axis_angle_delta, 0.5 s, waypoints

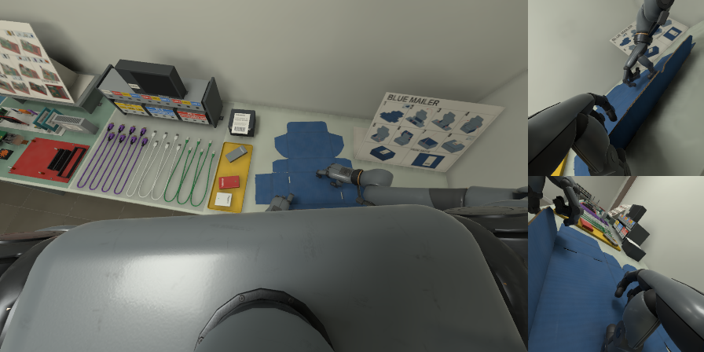R 367 -298 813, 11 18 -98, 61 77 21, 29, tips 18 15 108, 27 77 109, 6 44 75, -13 40 67. L 255 -91 837, 33 -18 -93, -81 46 -38, 29, tips 17 -15 108, 27 -77 109, 6 -44 75, -13 -40 67. Base. Head -3 69. Camera 105 -3 1568, 36 -2 -93, -5 -100 0

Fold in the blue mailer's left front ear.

right position: 0.1 0.0 0.0; gripper: 2.9; thumb: 0.0 0.0 0.0; index: 0.0 0.0 -0.1; middle: 0.0 0.0 0.0; ring: 0.0 0.0 0.0
left position: -0.1 0.2 0.0; gripper: 2.9; thumb: 0.0 0.0 0.0; index: 0.1 0.0 0.0; middle: 0.0 0.0 0.0; ring: 0.0 0.0 -0.1
